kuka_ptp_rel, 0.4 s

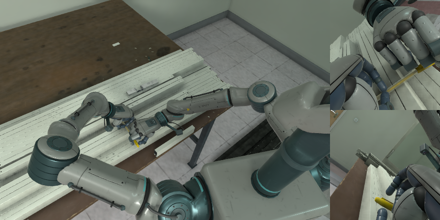R joints 91 4 57 76 35 -44 -110, 411 241 74, -18 55 -81, -26 77 58, 11, tips 17 27 104, 17 69 106, 6 36 86, -8 31 78, -18 32 70. L joints 132 61 22 99 -18 -47 -64, 503 265 78, -1 -1 -100, -35 94 0, 0, tips 17 -39 104, 20 -53 103, 7 -33 71, -8 -29 64, -17 -30 57. Torso joints 830. Camera -87 322 950, 58 -22 -78, -24 -97 9

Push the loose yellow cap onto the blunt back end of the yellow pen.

R: PTP_REL {A1 0.93, A2 1.10, A3 1.27, A4 6.41, A5 -0.63, A6 6.02, A7 -2.92}
R: GRIP(10.9)
L: PTP_REL {A1 -0.17, A2 0.05, A3 0.10, A4 -0.18, A5 0.13, A6 -0.13, A7 -0.14}
